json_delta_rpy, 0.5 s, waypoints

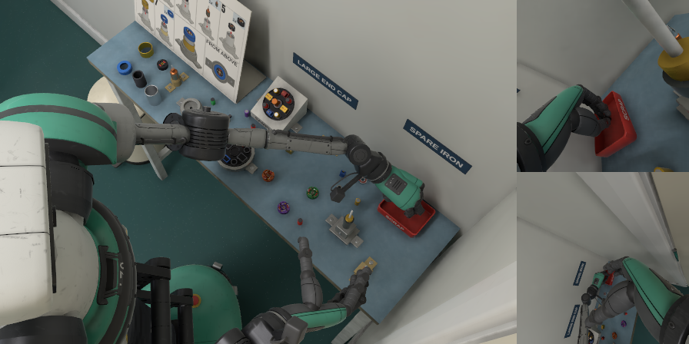R 436 -10 378, 34 92 -22, 80 -40 -44, 96, tips 15 -12 123, 21 106 124, 4 106 125, -13 107 122, -28 104 102. L 677 176 32, 38 -2 -92, -60 75 -27, 0, tips 15 -38 124, 24 -52 125, 6 -53 125, -10 -42 58, -21 -41 53. Base. Camera 320 -202 1166, 2 41 -91, 99 -11 -3

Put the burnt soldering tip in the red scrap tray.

{"right": {"position": {"x": -0.2, "y": 0.2, "z": 0.1}}, "left": {"position": {"x": 0.1, "y": 0.2, "z": -1.8}, "rotation": {"roll": 0.0, "pitch": 0.0, "yaw": 0.5}, "thumb": {"thumb_x": 0.0, "thumb_y": -2.0, "thumb_z": 0.0}, "index": {"index_x": 0.0, "index_y": 1.0, "index_z": 0.0}, "middle": {"middle_x": 0.0, "middle_y": 1.0, "middle_z": 0.0}, "ring": {"ring_x": -0.1, "ring_y": -0.2, "ring_z": -0.3}, "little": {"little_x": -0.5, "little_y": 0.0, "little_z": 0.8}}, "base": {"forward": 0.1, "left": 0.0, "turn_left": 0.0}}
